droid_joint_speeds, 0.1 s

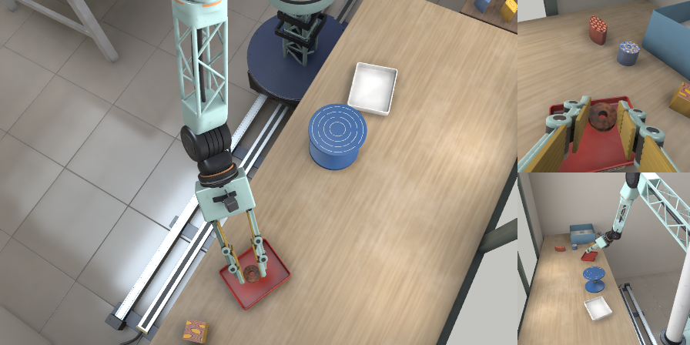R joints -15 58 96 127 32 26, 999 400 78, 52 57 -63, 74 -67 0, 40. Torso joints 165. Camera 1079 569 1139, -27 -24 -93, -51 86 -8

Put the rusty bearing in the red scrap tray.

[0.00, 0.06, -0.02, 0.05, 0.02, -0.06, 0.83, 0.000]
